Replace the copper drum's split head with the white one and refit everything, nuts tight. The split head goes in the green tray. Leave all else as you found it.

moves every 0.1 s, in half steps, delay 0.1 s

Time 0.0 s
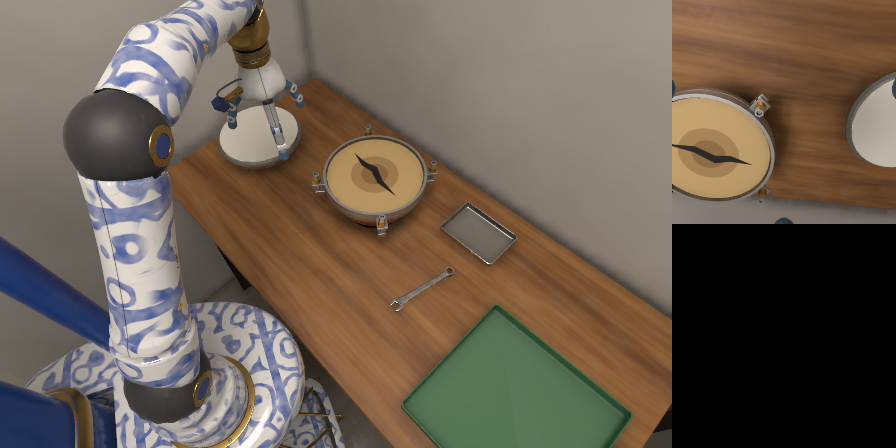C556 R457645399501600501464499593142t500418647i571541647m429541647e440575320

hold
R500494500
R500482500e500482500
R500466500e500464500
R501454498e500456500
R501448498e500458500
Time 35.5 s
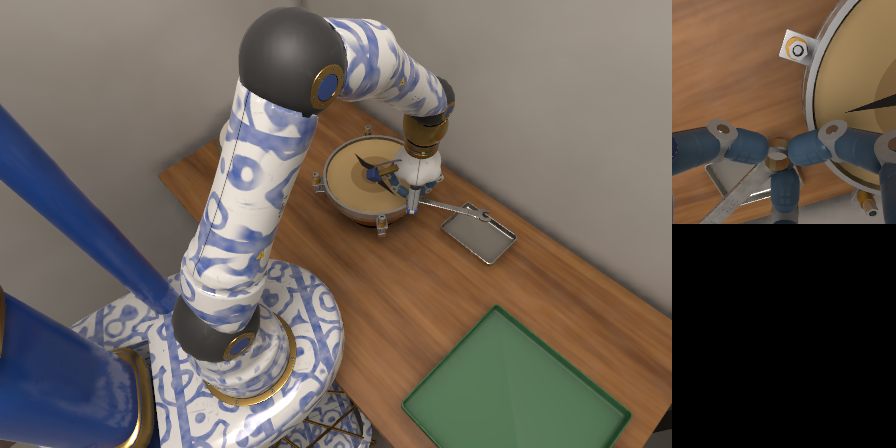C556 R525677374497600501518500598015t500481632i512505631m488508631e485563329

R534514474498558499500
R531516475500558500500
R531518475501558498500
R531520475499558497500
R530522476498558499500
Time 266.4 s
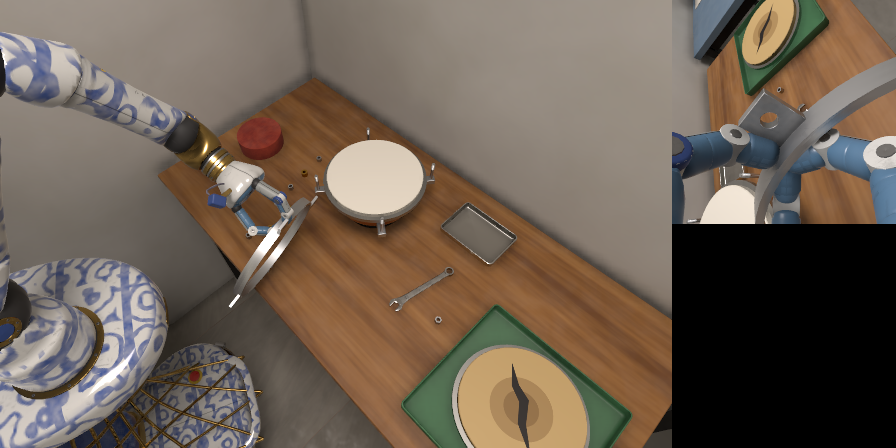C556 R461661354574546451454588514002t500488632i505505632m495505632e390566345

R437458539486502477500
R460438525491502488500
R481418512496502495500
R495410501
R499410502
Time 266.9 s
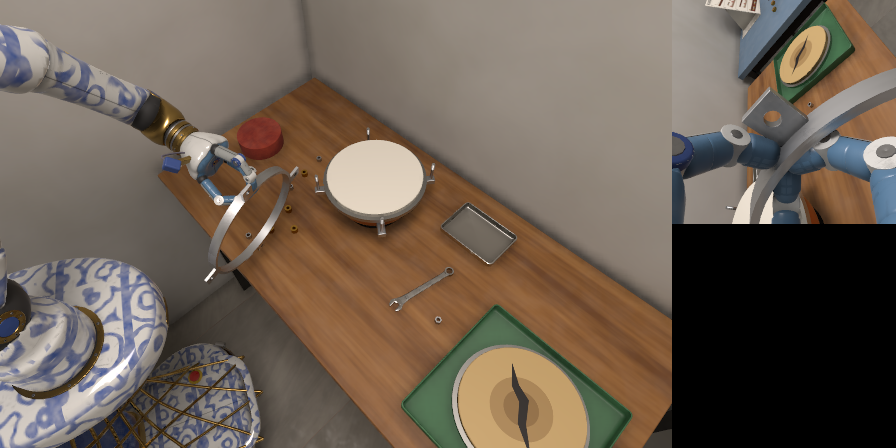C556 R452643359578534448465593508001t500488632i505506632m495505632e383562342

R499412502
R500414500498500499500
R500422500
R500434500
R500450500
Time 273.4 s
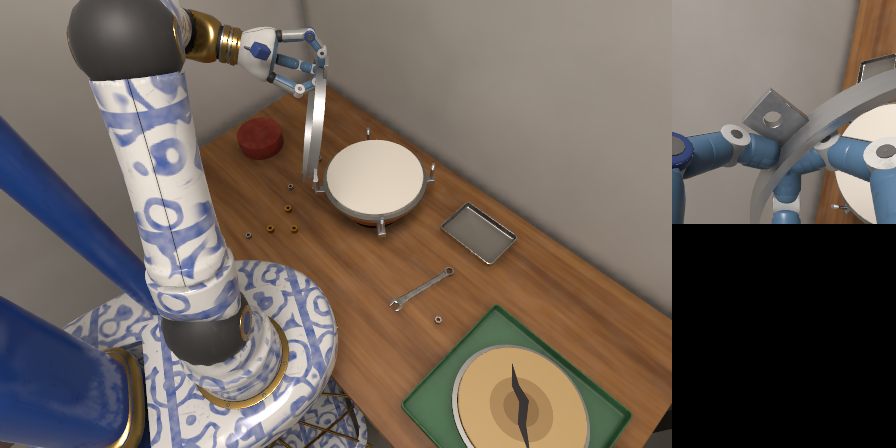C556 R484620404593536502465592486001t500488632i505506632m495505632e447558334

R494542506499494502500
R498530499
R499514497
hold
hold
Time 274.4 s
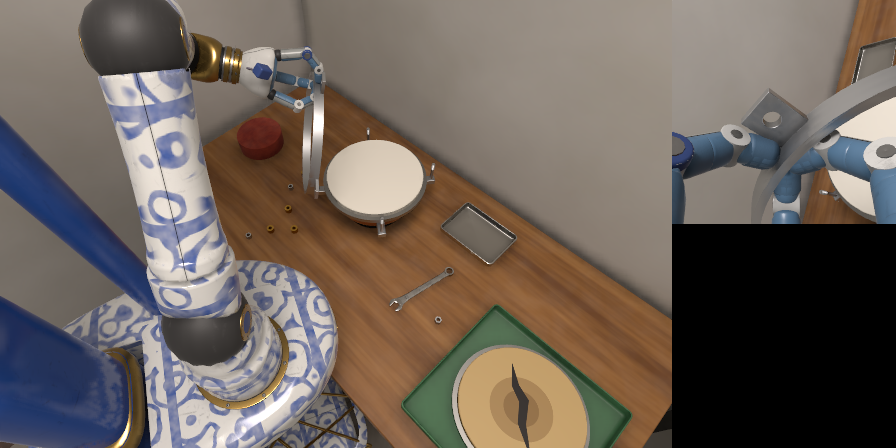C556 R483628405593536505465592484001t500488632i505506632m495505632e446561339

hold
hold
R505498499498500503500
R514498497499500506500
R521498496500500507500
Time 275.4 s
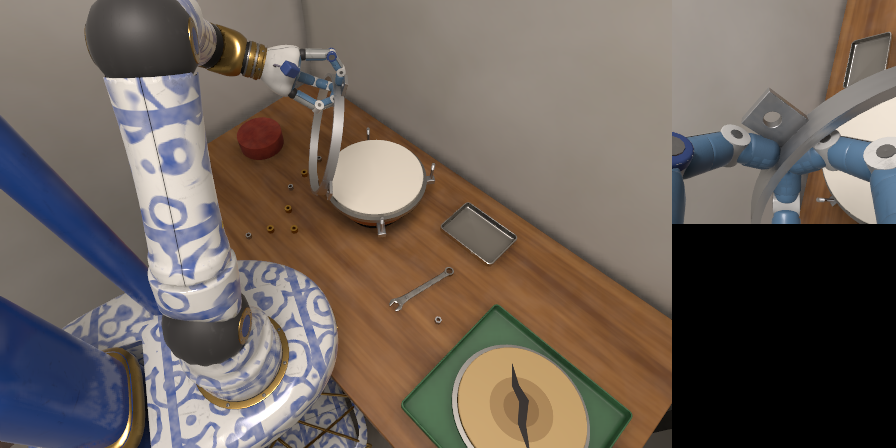C556 R494631405588548505454587483001t500488632i505506632m495505632e451559335

R554516504499500525500
R558520504497500528500
R559526507496500530500
R556528508498500531500
R554532507498498531500
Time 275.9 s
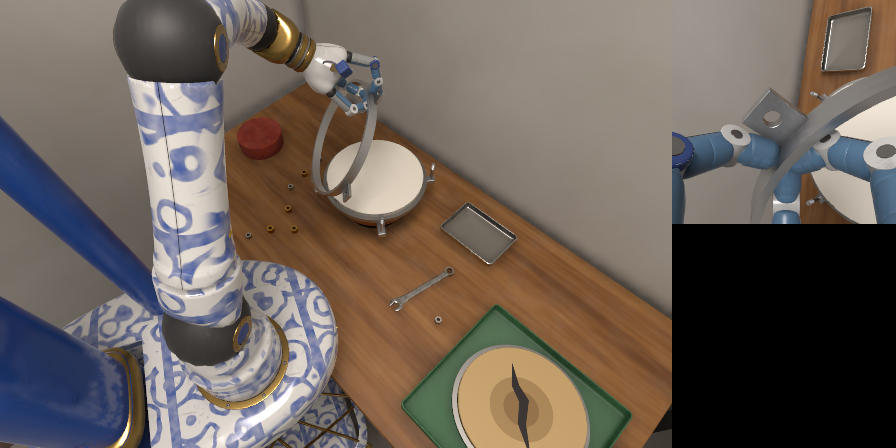C556 R508638406575566503435574482001t500488632i505506632m495505632e458558333

R554534507495498532500
R552538510495498532500
R548540513495496532500
R544542512496496530500
R543544514496496530500
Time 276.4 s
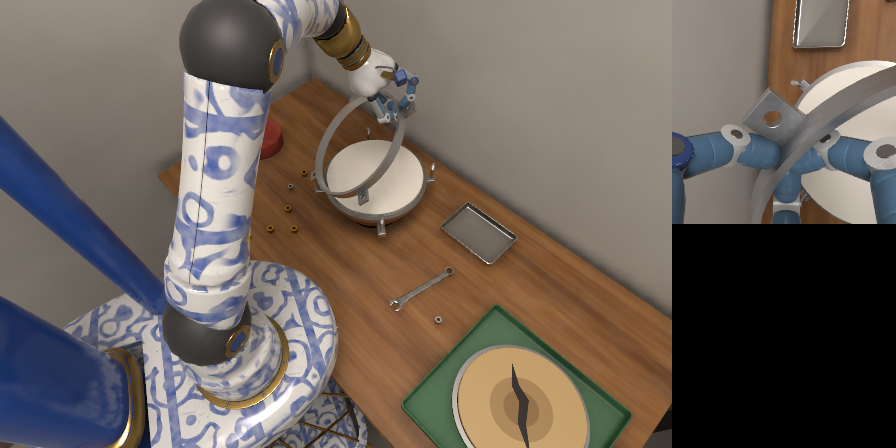C556 R521649409552585501417551477001t500488632i505506632m495505632e470563336

R540548515495494532500
R538550514496496530500
R533550508497498528500
R527548505497498524500
R522544502498498520500
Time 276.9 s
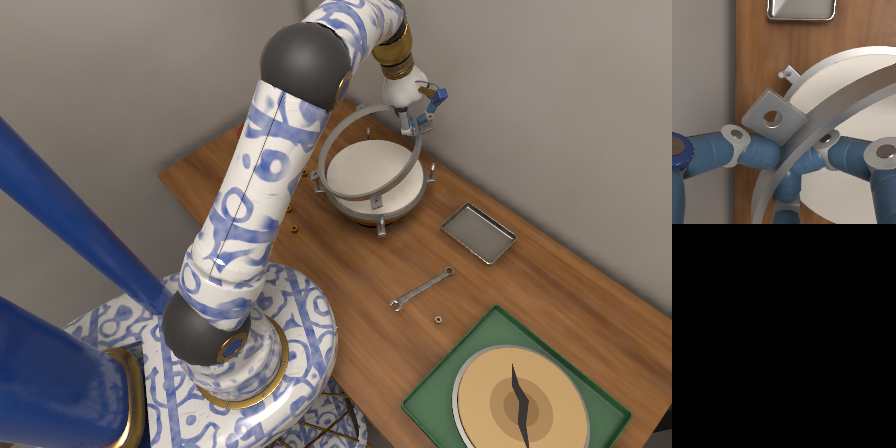C556 R531665413526596499407525473001t500488632i505506632m495505632e488576343

R516542500500500516500
R510536499500500512500
R503530499
R500524500498500503500
R500518500499500502500
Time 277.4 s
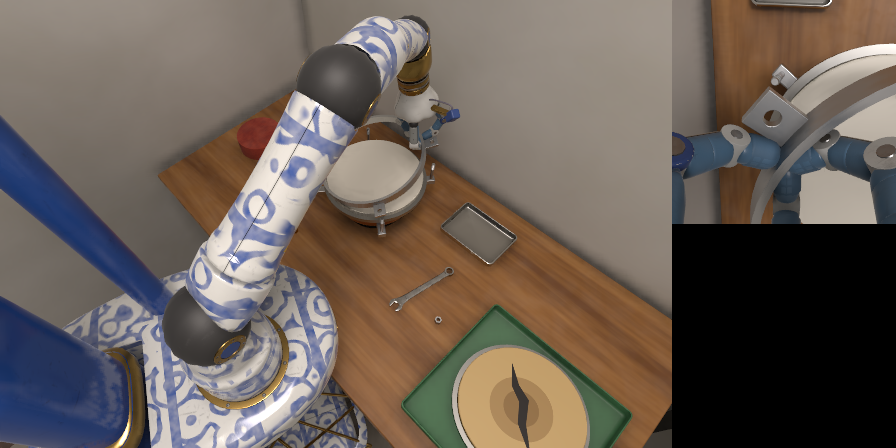C556 R533675413518598498405517472001t500488632i505506632m495505632e494583345

R501510498
R499500497
hold
hold
hold
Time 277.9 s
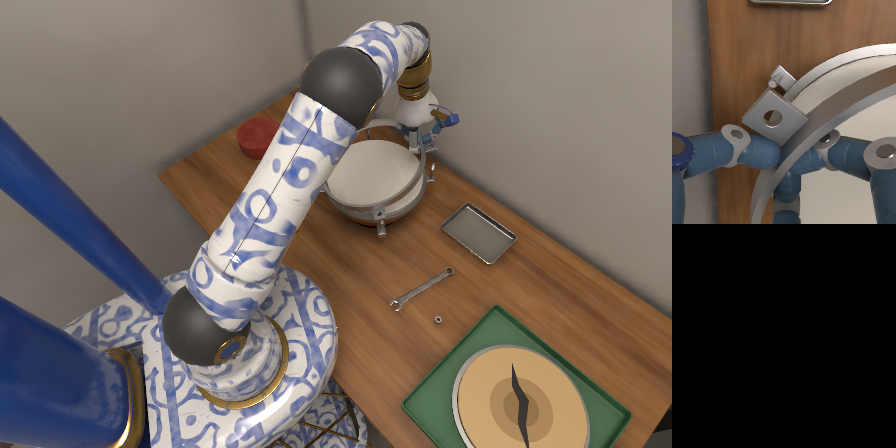C556 R533677413518598499405517472001t500488632i505506632m495505632e494584345

R500500500496500502500
R503504499
R504508500495502504500
R505506499495502504500
R505506499497500505500
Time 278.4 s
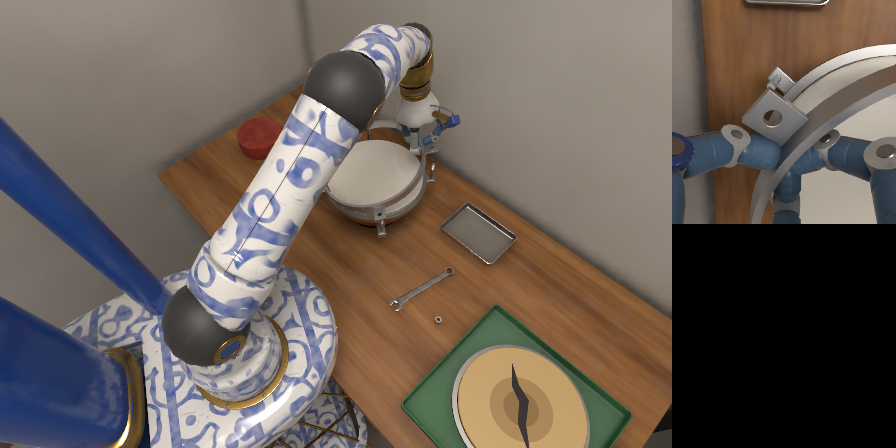C556 R533679413516599496405514473001t500488632i505506632m495505632e496587347

R505506499497500505500
R505508499497500505500
R506506501499500506500
R504506500499500506500
R505506499499500506500
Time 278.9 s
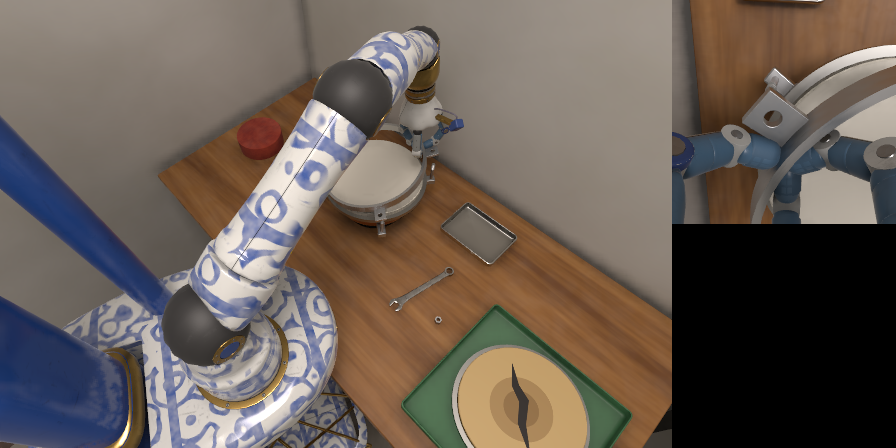C556 R534681413511599495404510472001t500489632i505506632m495505632e498589348

R505508499
R505506499500500504500
R505506499499500506500
R505508499499500506500
R505508499499500506500
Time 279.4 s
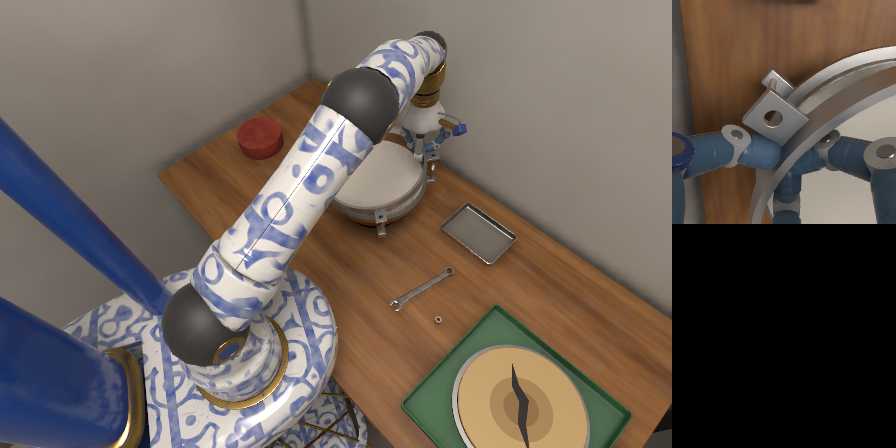C556 R535685413506600494404505472001t500489632i505506632m495505632e500593348

R505506499499500506500
R505506499499500506500
R505508499499500506500
R505508499499500506500
R505508499499500506500
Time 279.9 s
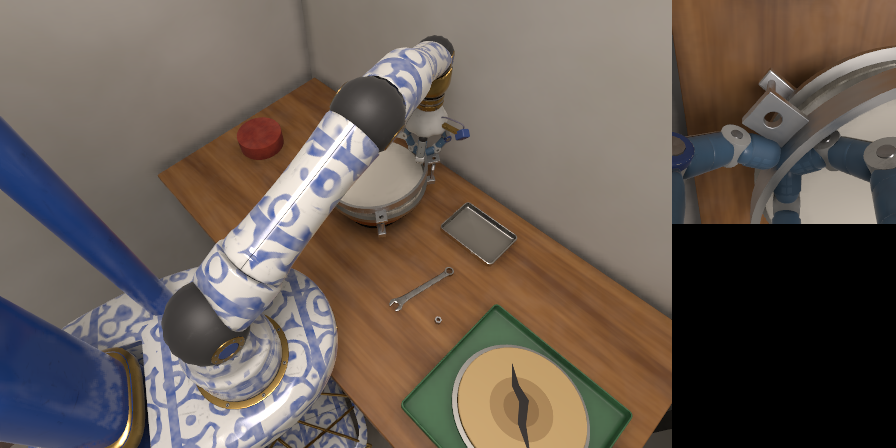C556 R535687413502600494404500472001t500489632i505506632m495505632e502596349

R504508498499500506500
R504508498499500506500
R503508499499502506500
R503508499499500506500
R501508498499500506500
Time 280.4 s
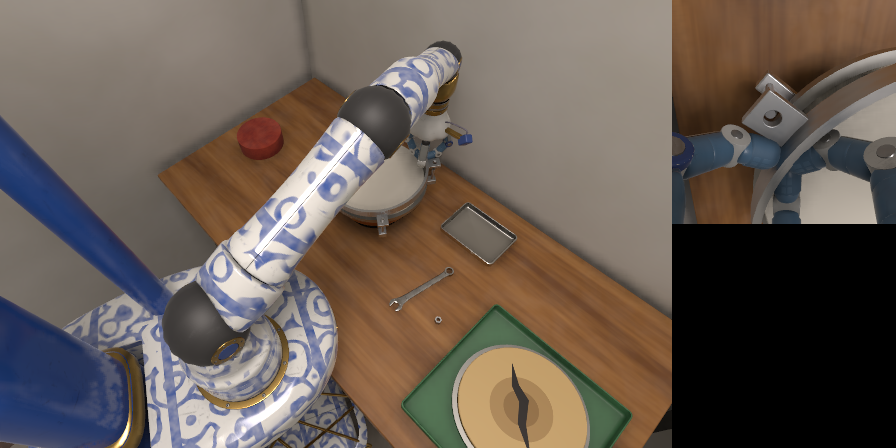C556 R536690413497600493404495473001t500488632i505506632m495505632e504601349

R501508498499500506500
R499508497499500506500
R499508497499500506500
hold
hold
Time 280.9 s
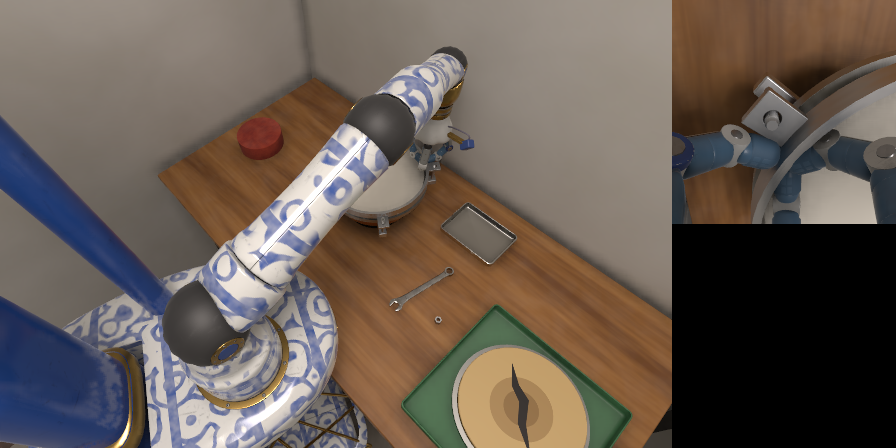C556 R536693413493600493404491473001t500488632i505506632m495505632e506604350

R497498498499500502500
hold
R500494500
hold
hold
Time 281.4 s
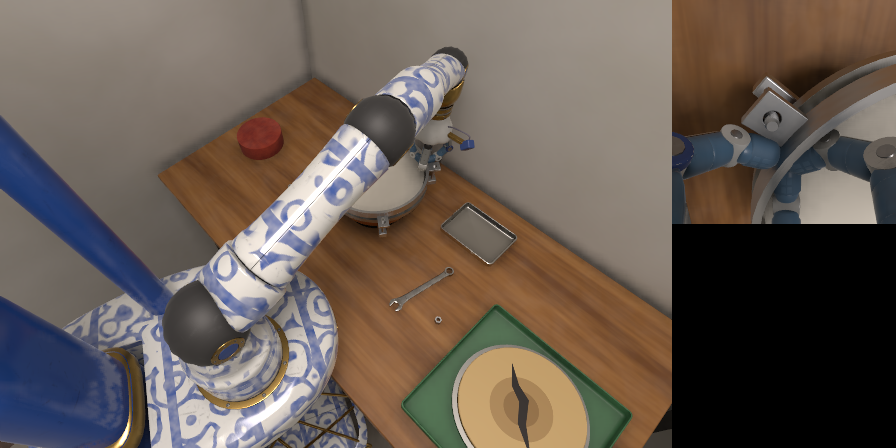C556 R536692413493599493404491473001t500488632i505506632m495505632e506605350

hold
R501502498500500500500m519487480
Rt500513491i485489485m515489484
Rt500506496i496495494m504495494
Rt500499500i506500500m494501500
Rt500498500i508501500m491502500
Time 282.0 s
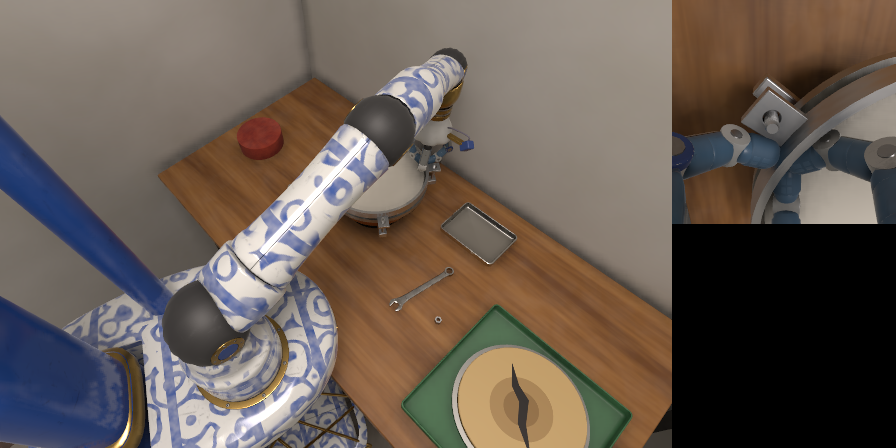C556 R536693413493600493404491473003t500488632i506506632m494506632e506605350

R500496500t500498501i509501501
hold
Rt500499500i503500500m499501500
Rt500498500i502501500m499501500
R497500498t500495500i503502500m496503500
R492502498i502502500m497502500
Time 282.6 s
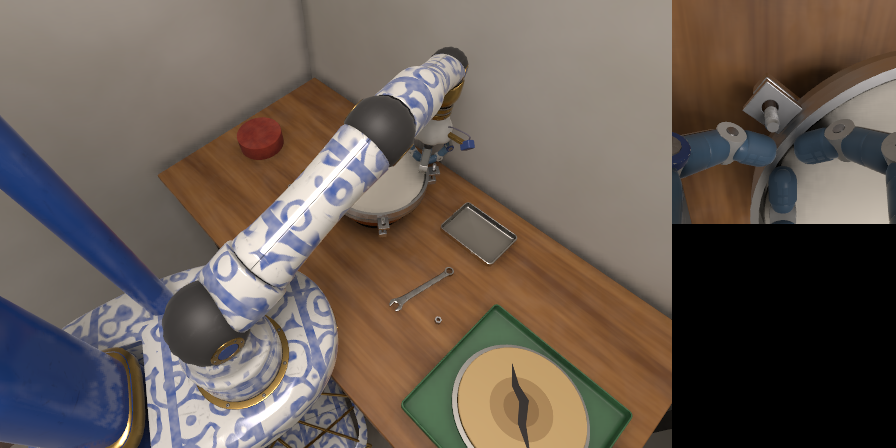C556 R536693413493599493404491473016t500485633i515508633m486507632e506605350

Rm498502500
hold
hold
R500466500t500498500i501501500m499501500
R498432499
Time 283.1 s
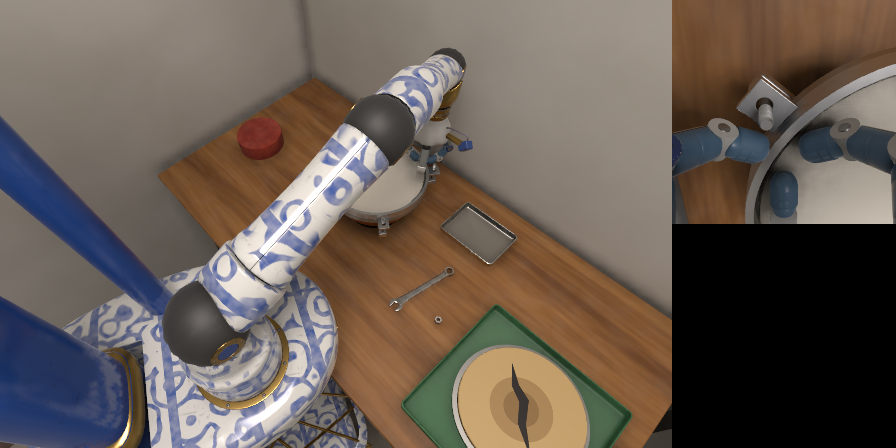C556 R535692413492599493404491473022t500481633i517509633m483510632e505603349

R497410498500504500500
R489406498500516500500
R453428497500550500500
R415458494498584499500
R397478490498598499500
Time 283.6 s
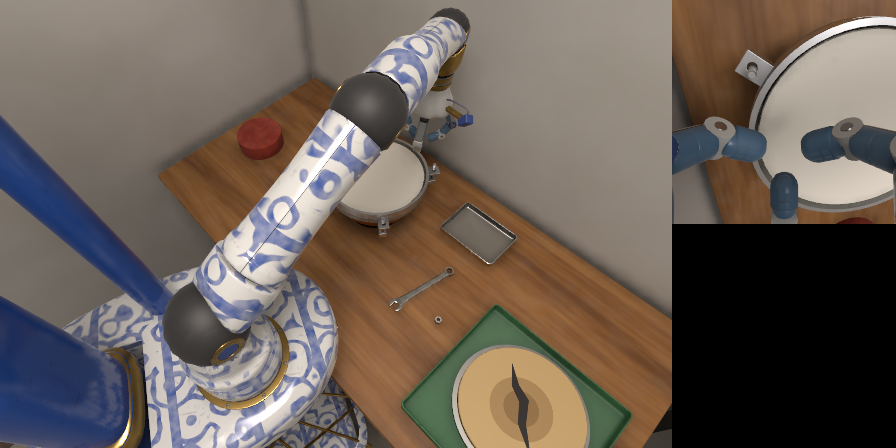C556 R531672413492600496401492491025t500479633i518510633m483510632e501591345

R392490489499602497500
R393500488497602498500
R393506488497602498500
R392510489497604498500
R393514488497604498500
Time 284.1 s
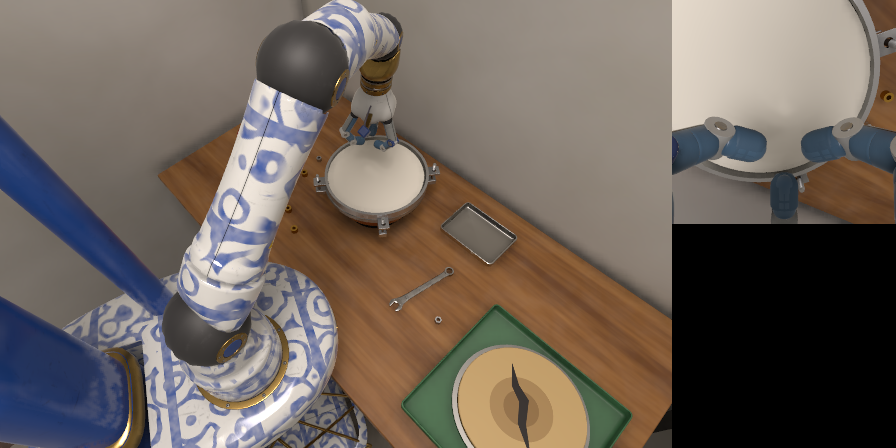C556 R502671410495600503436494576025t500479633i518510633m483510632e483571341

R396520487496602500500
R398524488496600500500
R398532488494602499500
R401540490494604499500
R407552489496604500500
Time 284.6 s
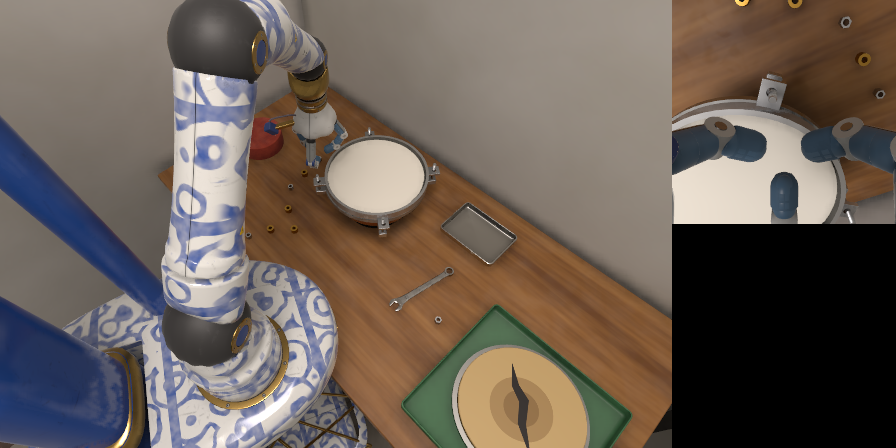C556 R474677407499600504528497596025t500479633i518510633m483510632e463565343

R416562489496604500500
R433574491497602501500
R451588492497596501500
R473598495497570501500
R489600498500538500500
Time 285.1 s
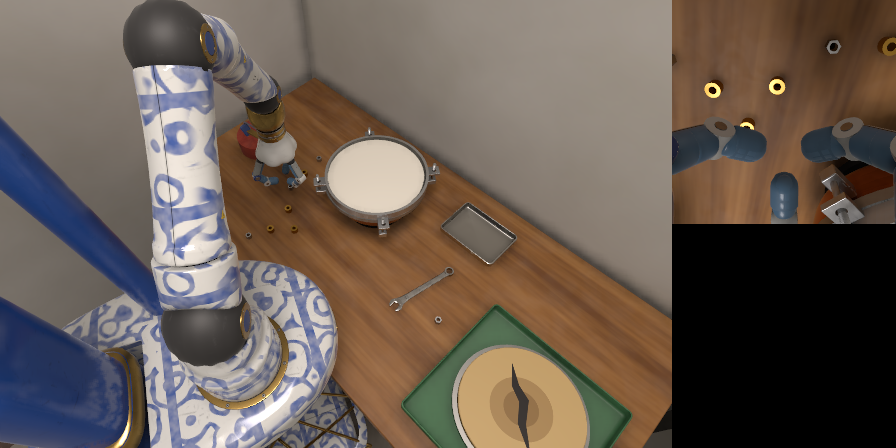C556 R453696405500600500595500531025t500479633i518510633m483510632e447572354

R498584499502516501500
R499560497
R501532498
R500510500
hold
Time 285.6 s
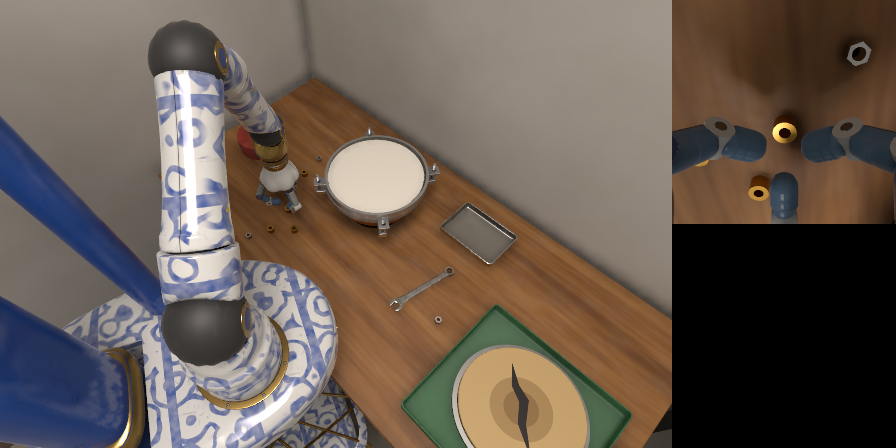C556 R452715405500600500599500513025t500479633i518510633m483510632e445584364

hold
hold
hold
R500516500
R500532500t500504500i498499500m502498500
R500534500t500506500i496497500m504497500
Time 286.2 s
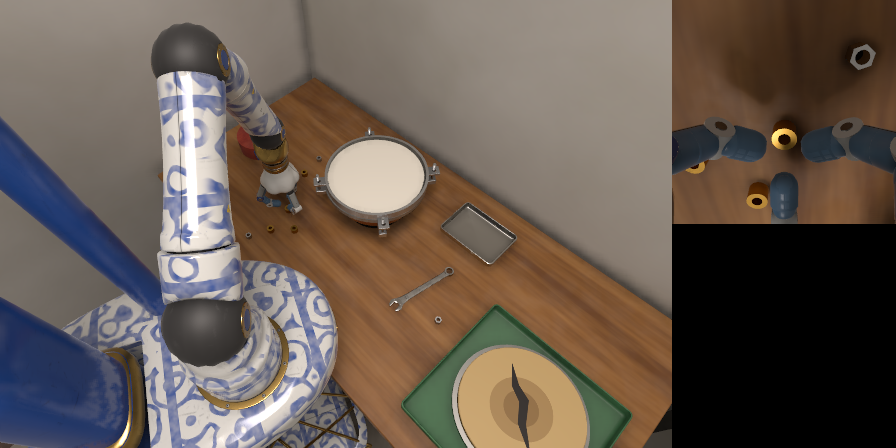C556 R452719405500600500599500514024t500480633i517510633m483510632e446587366

R501528498i496497500
R501516498t500504500i496497500m504498500
Rt500504500i495498500m504498500
Rt500500499i498499499m502499499
Rt500502497i495497496m505497496
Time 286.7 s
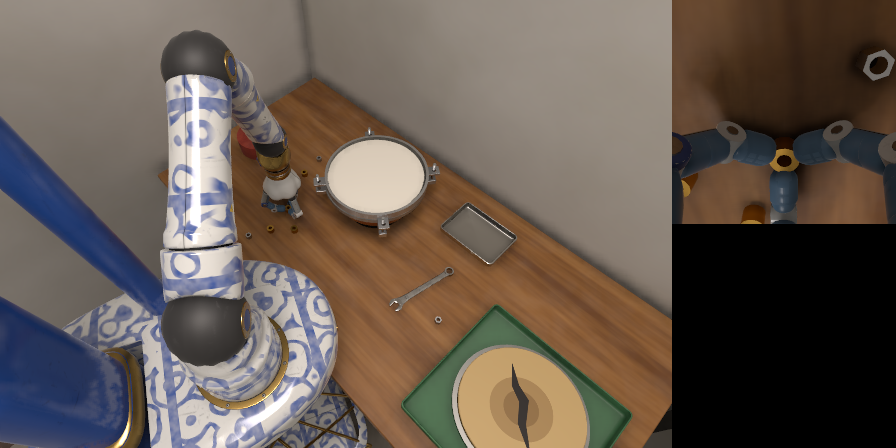C556 R452722405500600500599500514014t500486633i513508634m487508633e446589368

R500496500500502500500t500505495i492495493m508495493
R500470500500506500500t500506496m508495494
R504438500500512500500
R513414501500520500500
R522402502500524500500
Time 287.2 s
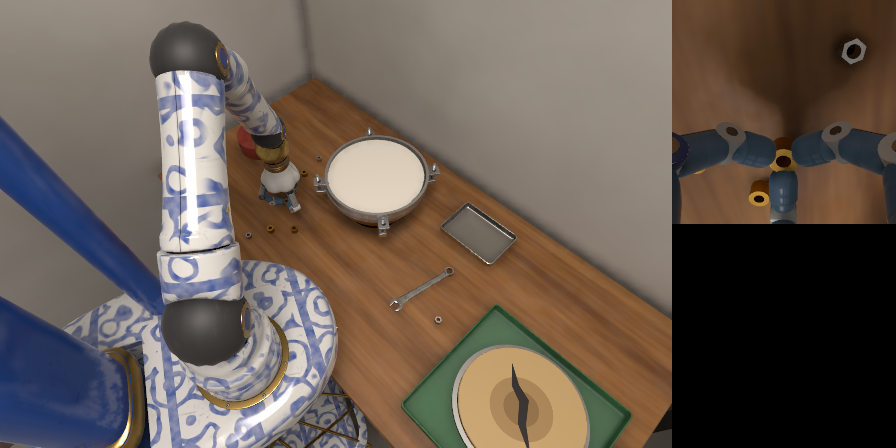C556 R453713405500600500600500507012t500486631i513507632m488507631e445584364

R532400501498526499500
R543404502498528499500
R555410505498528499500
R566416507498528499500
R574426505498526499500
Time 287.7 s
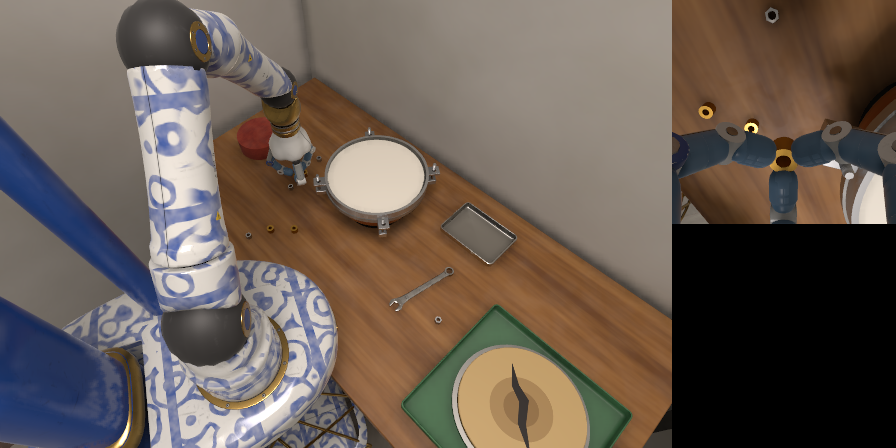C556 R466685405500600501598500478012t500486632i513507632m488507631e448568349

R583432505498526499500
R587442506498528499500
R592448506500528500500
R596456506500526500500
R599462506498528499500
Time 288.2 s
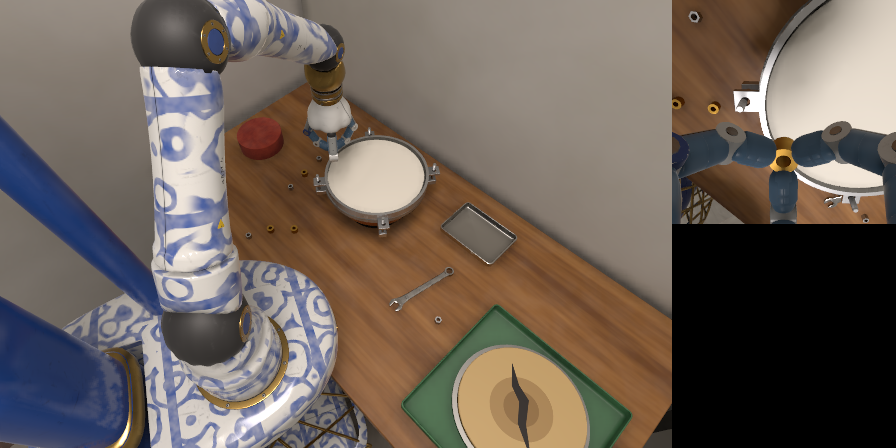C556 R487671406500600501590501456012t500486632i513507632m488507631e454566346

R599470506498528499500e531520518
R601476507500526500500e536524522
R604482506500526500500
R606486505501528498500
R604492506501528498500
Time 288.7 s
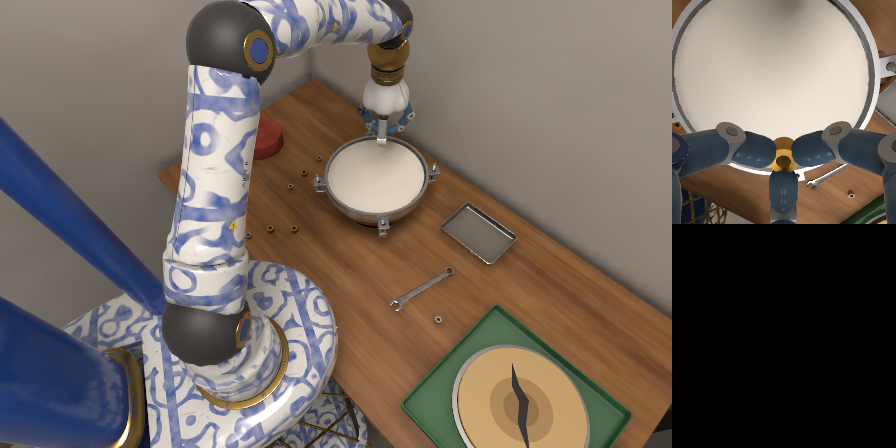C556 R518663408499600500574500433012t500486632i513507632m488507631e467574352

R605498504500528500500
R605512504500526500500
R595526505501524498500
R559556503501516498500
R521582501503508499500
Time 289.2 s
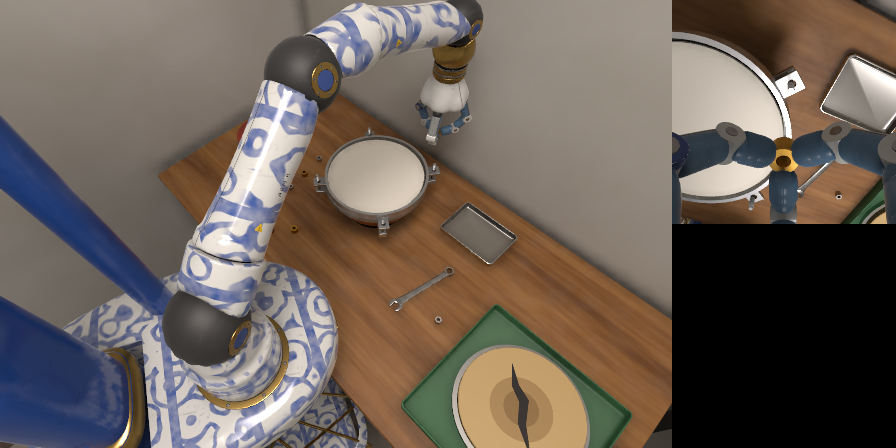C556 R542667409499600499557500418012t500486632i513507632m488507631e482587357

R502580501
R497560501i493495494m507496496
R498530499
hold
R500500500t500504498i494496496m505496497
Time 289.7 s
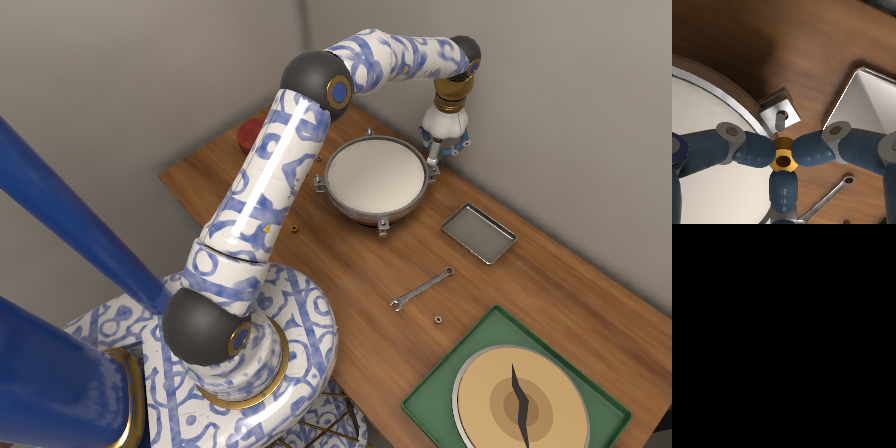C556 R544682409500600500556500417012t500486632i513507632m488507631e485594360

R500500500t500503499i495496497m504497498
hold
Rt500503498i495496496m504497497
hold
R499500502
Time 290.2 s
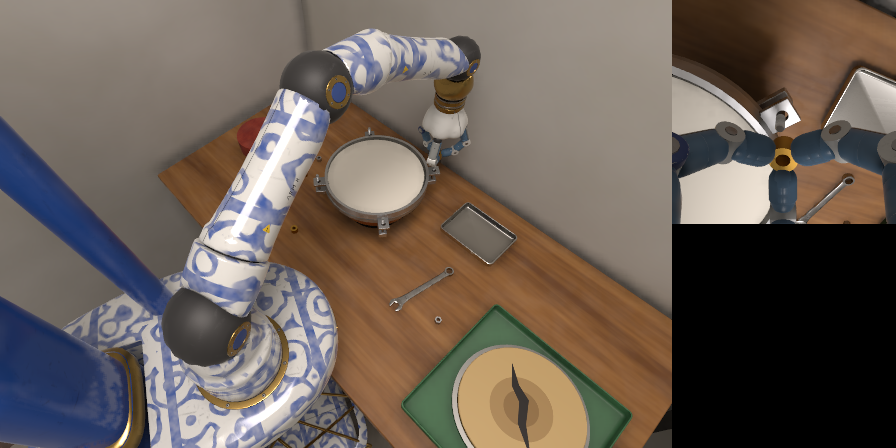C556 R544682409500600500556500417013t500485632i513506632m487506632e485594360

hold
hold
hold
R498510499
R496520500
R497524501
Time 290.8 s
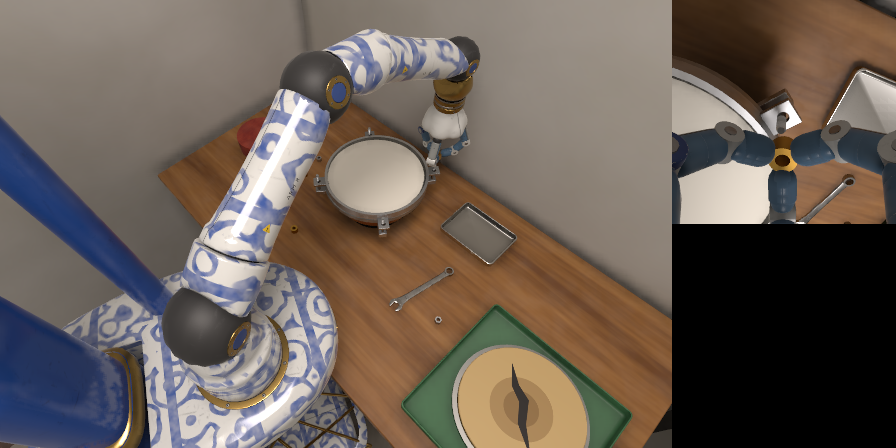C556 R543683409500600500556500417013t500485632i513506632m487506632e485594360

R498522499
R498518499
R500514500
R500508500
hold
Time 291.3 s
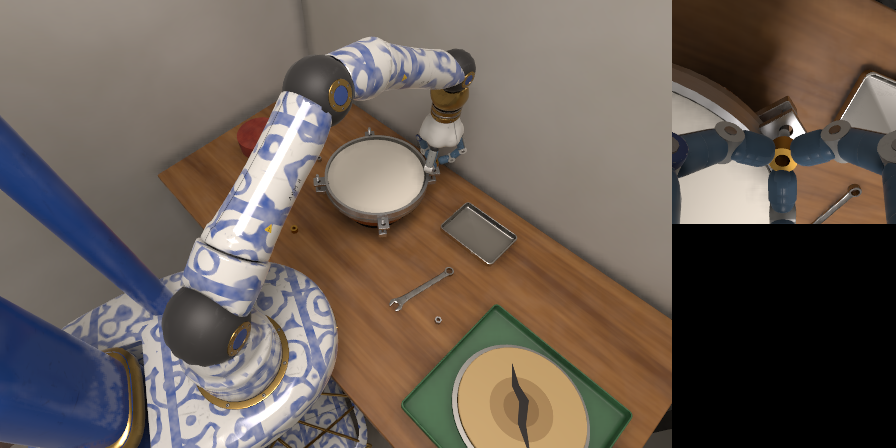C556 R543689409500600500556500417013t500485632i513506632m487506632e486597361

hold
hold
R500508500
R500518500
R500518500
R500514500t500503498i496498497m503498498
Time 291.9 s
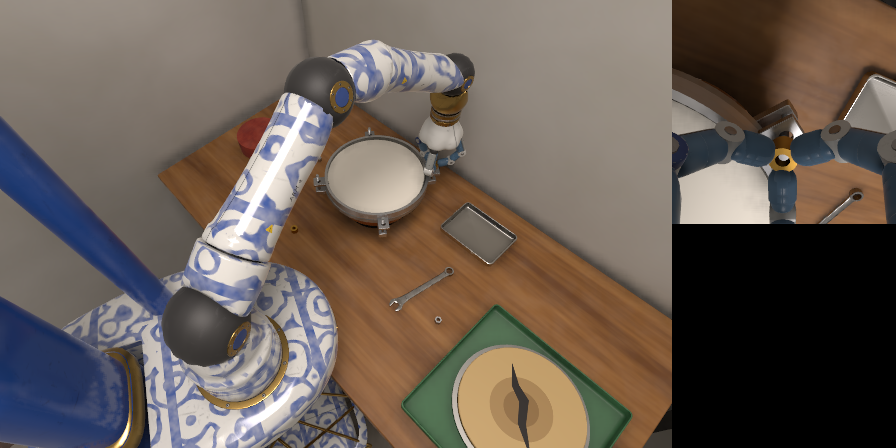C556 R543691409500600500556500417013t500485632i513506632m487506632e486598362

Rt500501499i499499499m501499499
Rt500499500i501500500m499500500
R500502500t500498500i501500500m499501500
Rt500498500i501501500m498501500
Rt500497500i502501499m497501500
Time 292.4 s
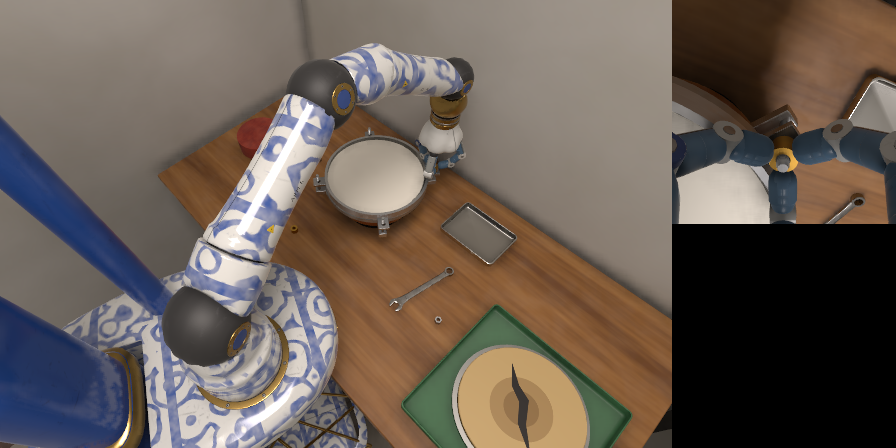C556 R543693409500600500556500417015t500484632i514507632m487507632e487599362

Rt500496501i502502500m497501501
Ri502501500m496501501
Rt500497501
Rt500497501m497501501
Rm497501501
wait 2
R498470499498500499500t500498502
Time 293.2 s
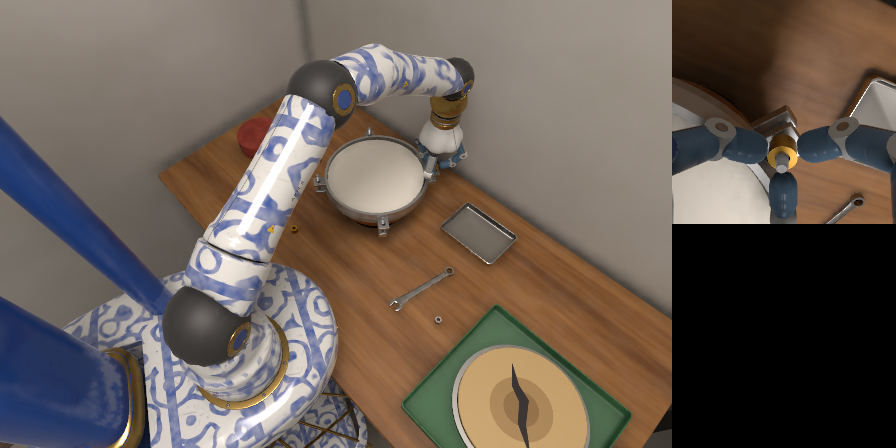C556 R543693409500600500556500417022t500480631i517508632m484509631e487599362

R493438500498496499500t500499501i500501500m498501501
R471428506501468498500t500503499i497500499m503499499
R443440510500438500500t500506497i494498497m507497497
R417460511500416500500t500501500i499500500m501500500
R399480514499404502500t500499501i502501501
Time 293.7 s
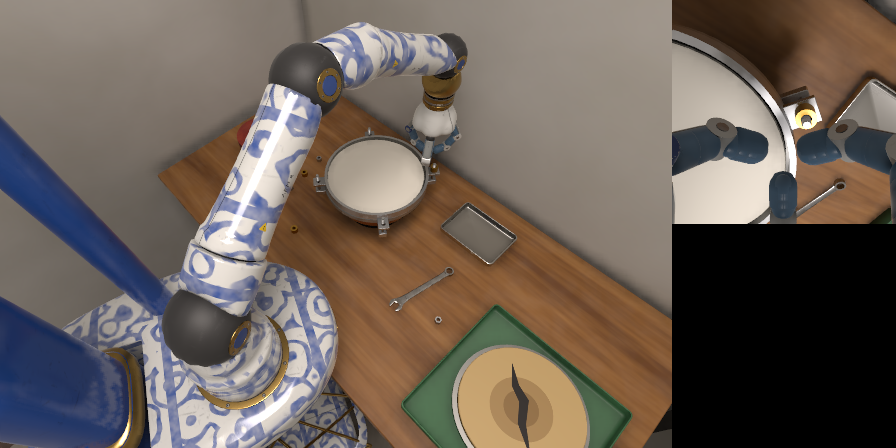C556 R534679411501600500579500439016t500483631i513508630m486508631e479586358

R393494515499400502500i503502502
R395502516499400502500m499501501e458468489
R393508515501400503500e461474491
R394510514501400503500
R396516515499400502500
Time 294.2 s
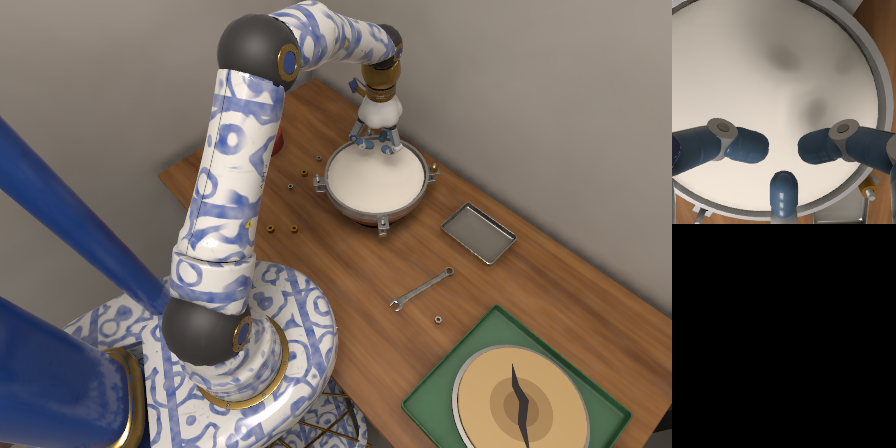C556 R505679415500600500596500530021t500481632i516509632m484510632e468577355

R394522514499398502500
R396526515501400503500
R399530514501400503500
R401540513502400501500
R406548514502400501500
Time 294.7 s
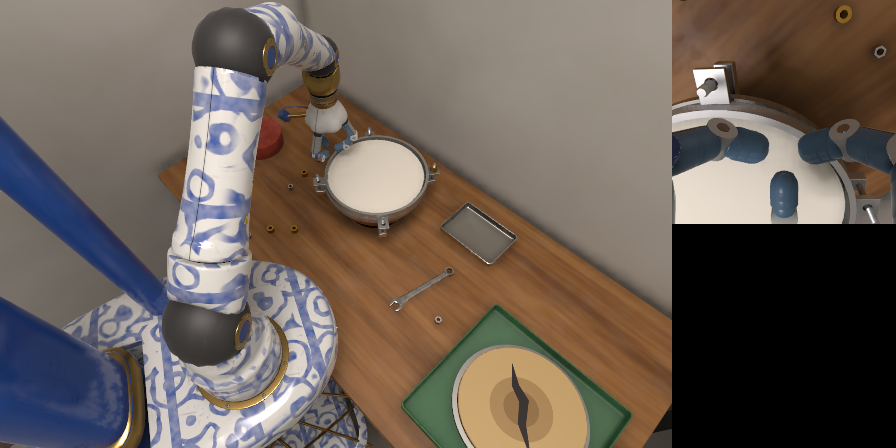C556 R479685419500600500538500593022t500481632i516509632m484510632e463576356

R411558512501400503500
R422568509501402503500
R436580506502402501500
R450584505502404501500
R469576505502420501500
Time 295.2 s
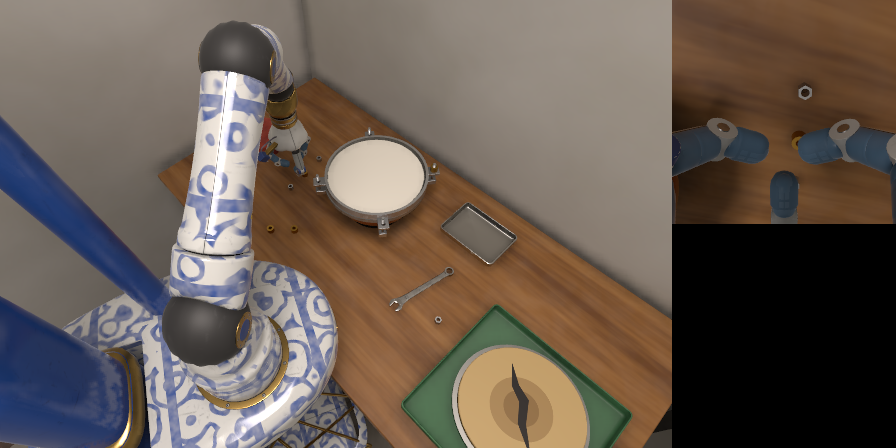C556 R455705423500600500438501578022t500481632i516509632m484510632e462589366

R487558502502444501500
R497532498502470501500
hold
hold
R500498500500500500500
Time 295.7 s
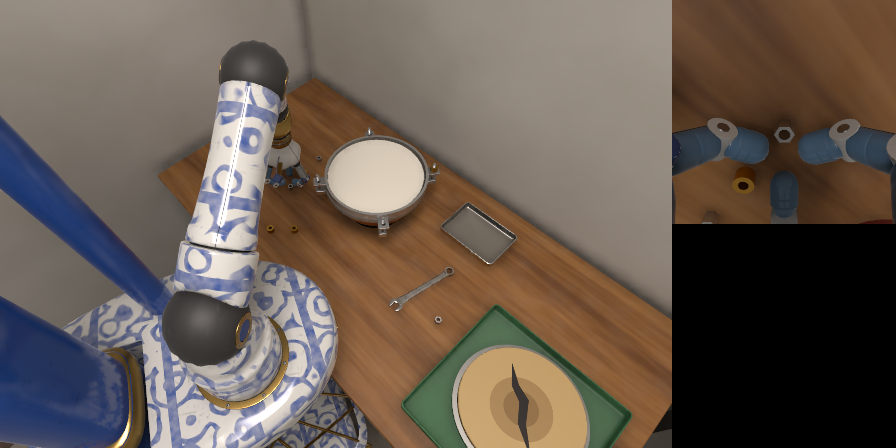C556 R452716423500600500414500551022t500481632i516509632m484510632e463595369

hold
R500502500
R501518498
R499534497t500503500i498499500m502499500
R498536499t500505500i496498500m504498500
R500528500t500505500m504498500
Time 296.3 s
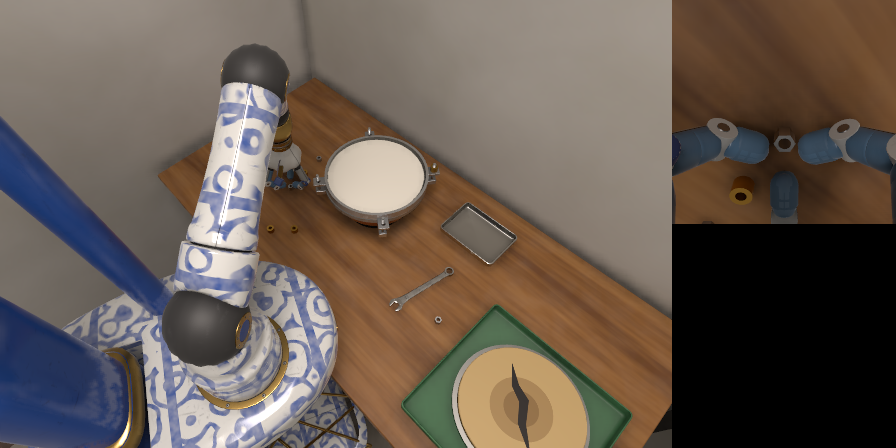C556 R452720423500600500414500551021t500481632i516509632m484509632e463598370

R501514498t500504500i496498500m504497500
Rt500504500i496498500m504497500
Rt500504500i496497500m504497500
R500500500t500500499i499499499m501499499
Rt500502497i496498496m504498496
